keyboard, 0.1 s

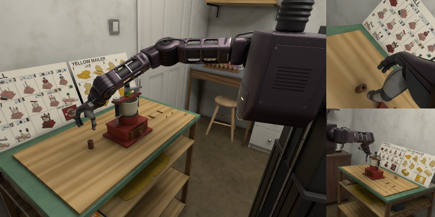R -279 403 657, 0 100 0, -92 0 39, 52, tips 13 7 104, 20 71 105, 5 72 105, -8 34 55, -18 33 50. Base. Camera 523, 2 43 90, 100 -5 0

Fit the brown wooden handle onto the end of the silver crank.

> f4 x1
